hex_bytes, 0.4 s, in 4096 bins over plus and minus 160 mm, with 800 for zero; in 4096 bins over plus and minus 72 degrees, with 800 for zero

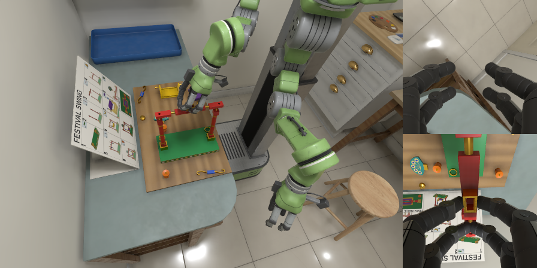R -13 521 448, -39 91 -13, 28 -2 -96, 10, tips 18 -12 146, 18 14 146, -18 5 145, -18 -5 145. L 275 635 124, -5 94 -34, -42 -33 -85, 36, tips 18 26 147, 18 -26 146, -18 -26 146, -18 26 146. Base. Camera 813, 6 84 54, 100 -8 0

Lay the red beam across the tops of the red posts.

84279A893800800800FFF800800800800800800800800800800800800800800800800800800B62800800800800800800800800800800800800800800800
